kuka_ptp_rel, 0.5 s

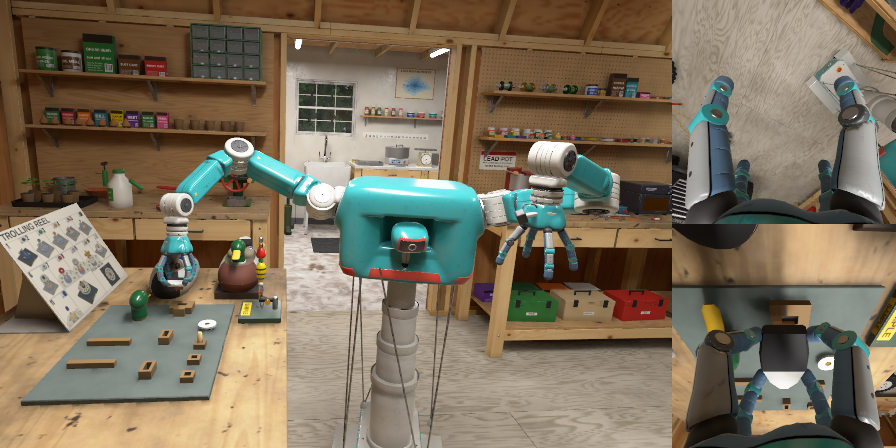R joints 40 120 -70 97 -56 53 102, 306 -649 109, 17 5 -98, 51 85 13, 60, tips 0 -37 123, 38 0 122, 0 36 122, -36 0 122. L joints 99 57 -66 81 -76 106 -42, 509 248 300, 0 0 -100, 0 -100 0, 126, tips 0 73 123, 73 0 123, 0 -73 123, -73 0 123. Torso joints 412. Base. Camera 1424 -65 569, -97 -12 -23, -13 99 4

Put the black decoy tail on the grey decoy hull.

R: PTP_REL {A1 4.47, A2 6.86, A3 -13.07, A4 -9.43, A5 11.79, A6 4.69, A7 -21.59}
R: GRIP(45.3)
L: PTP_REL {A1 -0.07, A2 -0.03, A3 -0.03, A4 -0.04, A5 -0.04, A6 -0.06, A7 -0.05}
